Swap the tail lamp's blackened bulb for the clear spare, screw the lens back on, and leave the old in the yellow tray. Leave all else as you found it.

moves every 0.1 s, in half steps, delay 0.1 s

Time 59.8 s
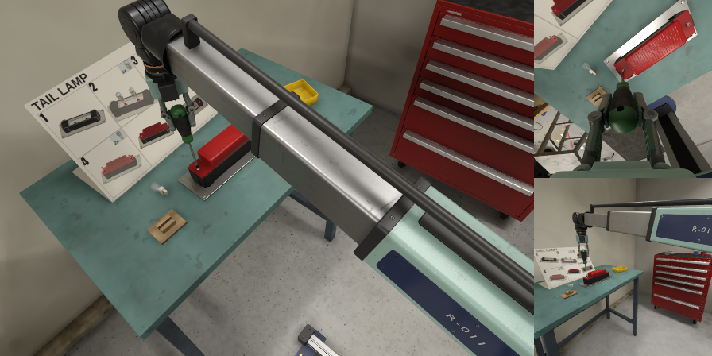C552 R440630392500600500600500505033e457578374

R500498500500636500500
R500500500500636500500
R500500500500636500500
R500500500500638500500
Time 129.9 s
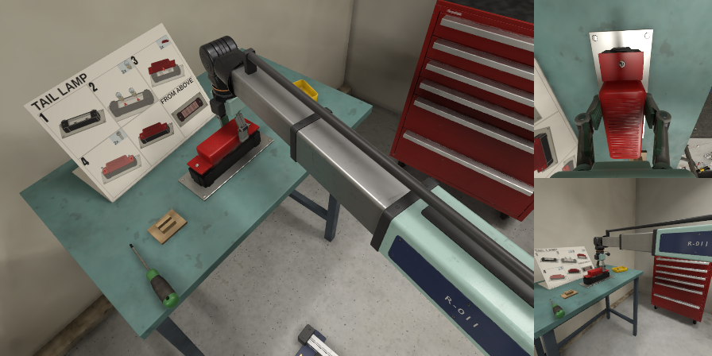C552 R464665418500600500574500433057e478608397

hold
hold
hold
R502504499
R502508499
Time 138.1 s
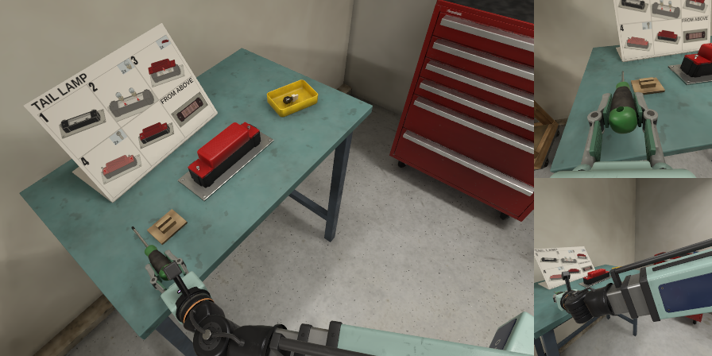C552 R431665326437529571575502566033e489639279

R509446561471502478500
R509444561471502478500
R510438570466502477500
R511430579460502472500
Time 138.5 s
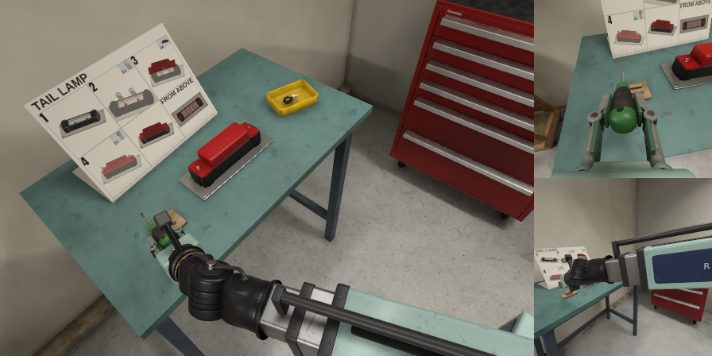C552 R432655337443550565577504564033e487622291

R513422588457502468500
R512418590456502467500
R512416590456504467500
R515416591455504465500
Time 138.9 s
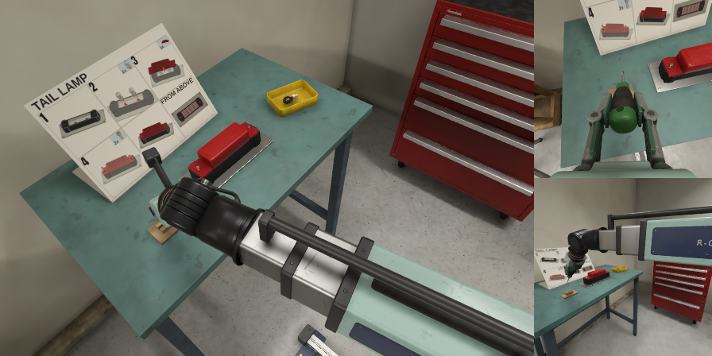C552 R435642352456574550579506561033e480599313

R516418593455504465500
R515424595455506465500
R517440602457506464500
R517456609456508462500
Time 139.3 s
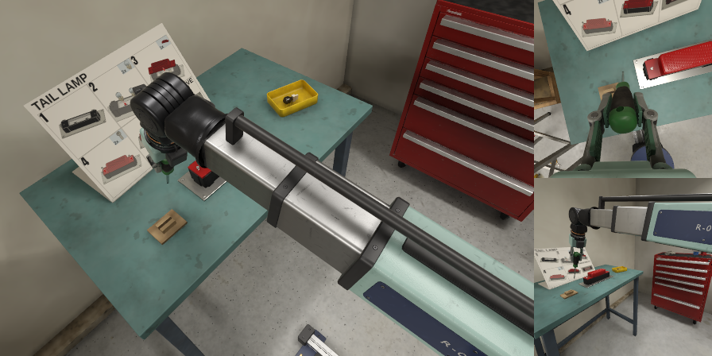C552 R437628368474592529582505558033e470579340

R520476617456506462500
R518490618458506463500
R515498588471506474500
R508500548486504486500
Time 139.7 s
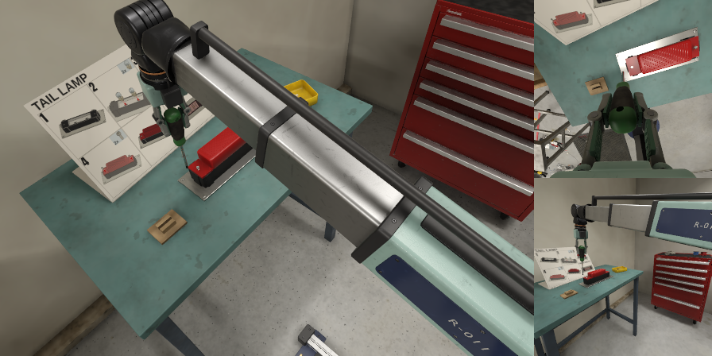C552 R441624387496600504584501554033e459572370

hold
hold
hold
R500502500499500498500
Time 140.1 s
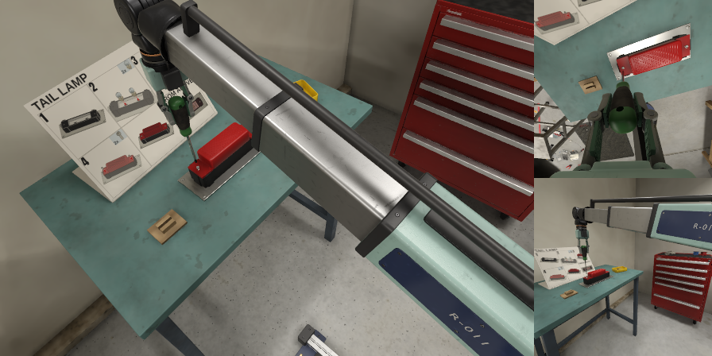C552 R441624391500600501585500553033e459572373

hold
hold
hold
hold
R499508503
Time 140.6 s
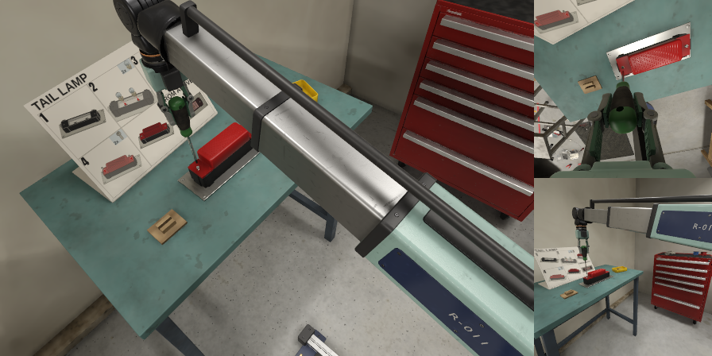C552 R441624390500600500585500553033e458572373

R498518504
R496526505
R496526505
hold
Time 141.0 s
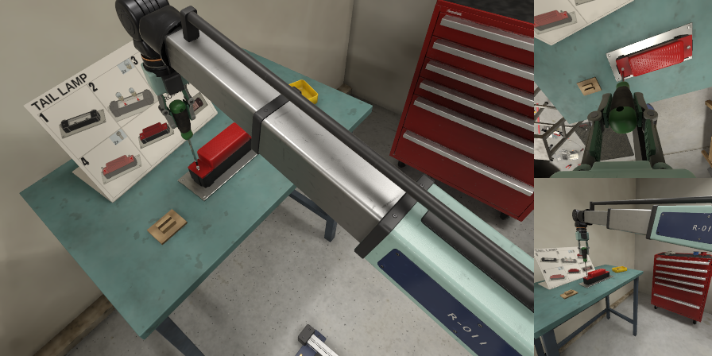C552 R441628391500600500585500553033e458576374

R498508501
R500502500
hold
hold
R500502500
